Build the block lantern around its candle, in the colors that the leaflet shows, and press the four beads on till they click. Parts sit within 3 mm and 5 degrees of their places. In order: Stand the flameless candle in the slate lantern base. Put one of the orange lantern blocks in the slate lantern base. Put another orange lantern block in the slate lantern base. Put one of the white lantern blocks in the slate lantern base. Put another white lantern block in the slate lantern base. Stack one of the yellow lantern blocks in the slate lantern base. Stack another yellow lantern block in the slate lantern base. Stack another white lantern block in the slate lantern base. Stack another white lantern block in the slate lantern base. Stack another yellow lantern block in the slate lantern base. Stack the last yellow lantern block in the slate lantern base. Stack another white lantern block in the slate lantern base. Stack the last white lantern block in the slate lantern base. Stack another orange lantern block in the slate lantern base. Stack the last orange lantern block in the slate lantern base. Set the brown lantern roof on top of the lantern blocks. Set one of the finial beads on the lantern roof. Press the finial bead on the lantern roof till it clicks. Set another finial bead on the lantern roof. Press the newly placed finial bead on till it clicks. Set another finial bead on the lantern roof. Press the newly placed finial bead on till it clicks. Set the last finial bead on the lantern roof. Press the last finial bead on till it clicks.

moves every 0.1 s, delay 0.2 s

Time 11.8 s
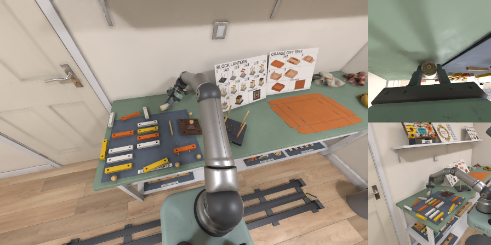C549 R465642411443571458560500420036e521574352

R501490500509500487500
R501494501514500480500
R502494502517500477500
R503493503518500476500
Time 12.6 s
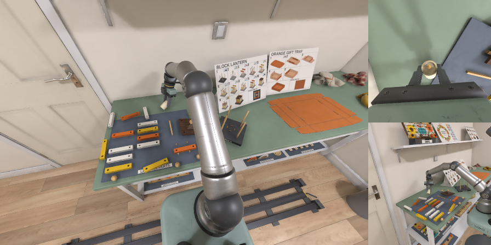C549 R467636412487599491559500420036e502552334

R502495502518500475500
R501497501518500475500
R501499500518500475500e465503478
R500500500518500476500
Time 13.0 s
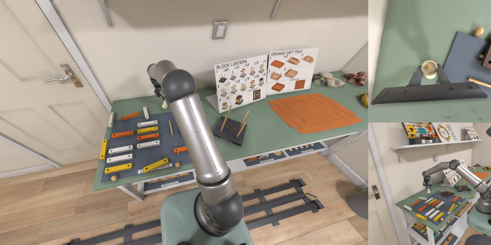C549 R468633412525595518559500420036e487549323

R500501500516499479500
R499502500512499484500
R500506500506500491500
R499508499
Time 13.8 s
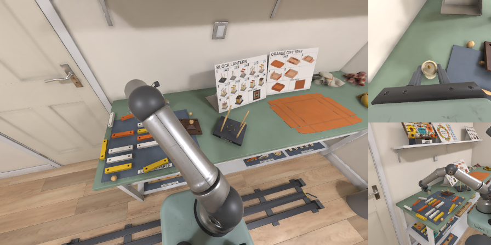C549 R467636412557571542560500420036e471554315

hold
hold
R500501500
R500502500501500500515
hold
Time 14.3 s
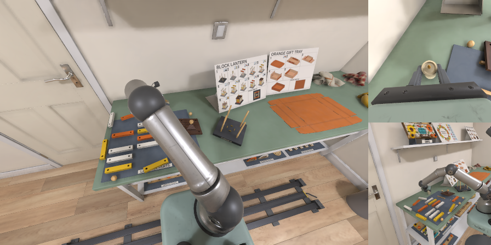C549 R467636412557571542560500420036e471554315

R500500500500500500500
hold
hold
R500500500498500502500
R500500500496500506500
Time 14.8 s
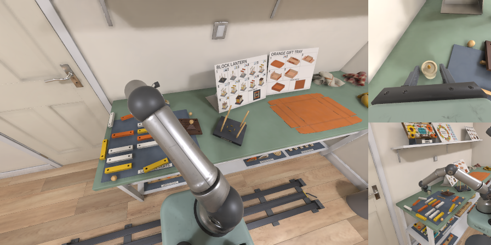C549 R467636412557571542560500420051e471554315

R500500500493500509500
R499501499490500512500
R499500500490500514500
R500499499490500514500
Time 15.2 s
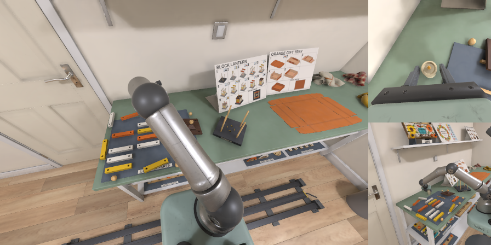C549 R467636412549579536560500420051e478552318

R499500499489500514500
R499500500489500515500
R499500499489500514500
R499500499490500514500
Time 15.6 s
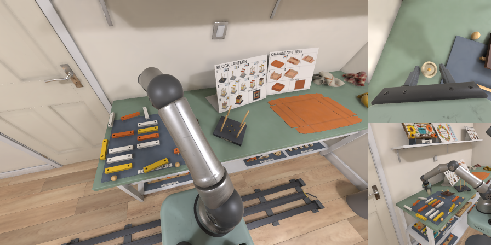C549 R467636412530593522560500420051e488549324

R499501499490500514500
R500500499490500513500
R499500499492500511500
R499500500495500508500
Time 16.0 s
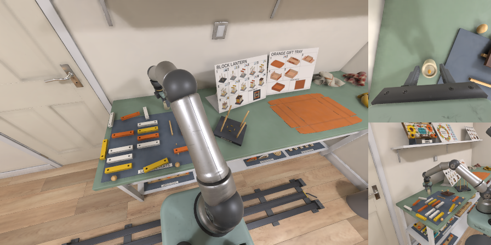C549 R466636411509599507560500420051e497550329

R499500500497500504500
R500500500
hold
R500500500500500500460
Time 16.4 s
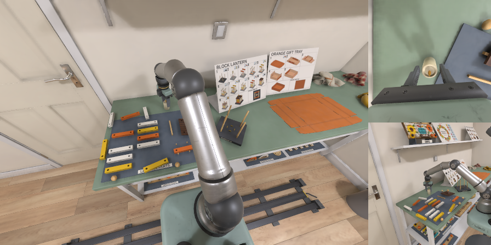C549 R466636411500600500560500420051e500551332

R500500500500500500460
R500500500500500500460
R500500500500500500490
R500500500500500500490
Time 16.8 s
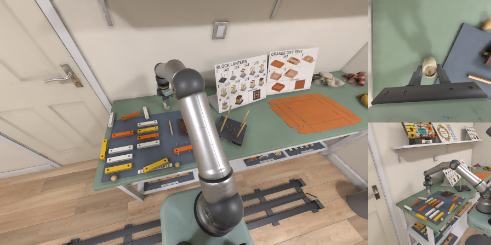C549 R466636411500600500560500420036e500551332

R500500500500500500490
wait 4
R500491500
R503482499
R516474492500498500500
R530471485500497500500
R541473479500495500500
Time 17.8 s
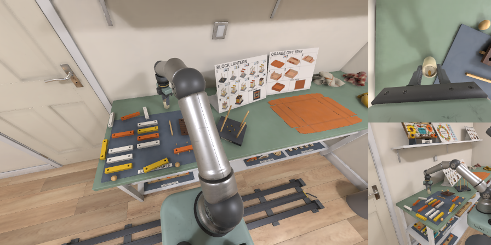C549 R468631411500600500561500420036e502547329

R547479476500494499500
R550482475500494499500
R550482474499494500500
R550483474499494500500
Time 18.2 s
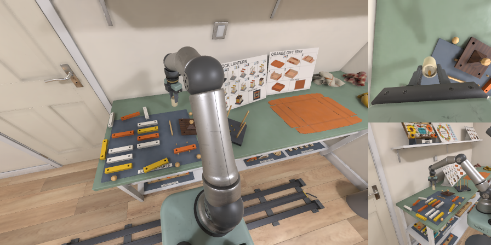C549 R486620401500600501567501425036e513534316

R550482474499494500500
R550482475499494500500
R550482475500494500500
R550482475500493499500
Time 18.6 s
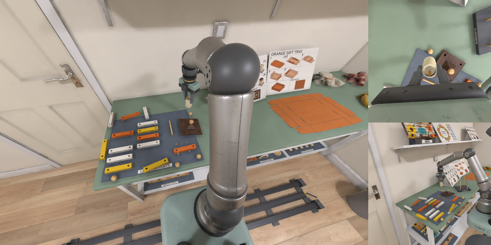C549 R509612390499600500573501432036e522525302

R550482475499493499500
R550483475499494500500
R550483474500494500500
R550482475500494500500
